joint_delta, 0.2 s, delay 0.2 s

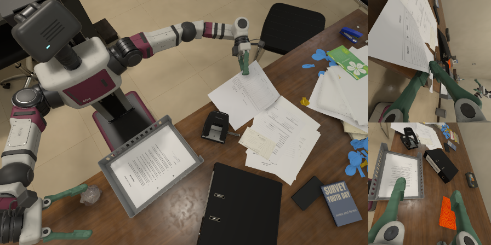R joints 90 40 42 -104 107 -59, 565 -140 301, 30 73 -61, 95 -21 21, 100. L joints -2 84 37 -22 80 -2, 402 605 90, 83 -43 -35, 31 -17 94, 1. Torso joints 478. Camera 678 97 828, -30 18 -94, 56 83 -1

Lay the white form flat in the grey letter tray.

R500500501500500501500 L671517405335578578499
